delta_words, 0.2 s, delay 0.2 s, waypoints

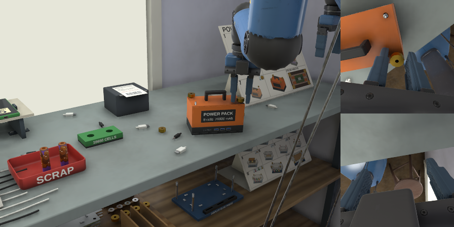R 541 229 1189, 0 100 0, 80 0 60, 94. L 201 313 943, 0 100 -1, 96 0 -28, 30. Base. Camera 417, 0 36 93, 100 0 0

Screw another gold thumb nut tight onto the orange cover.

R right 0 L right 0 tipaway 0 close 16 B500500500
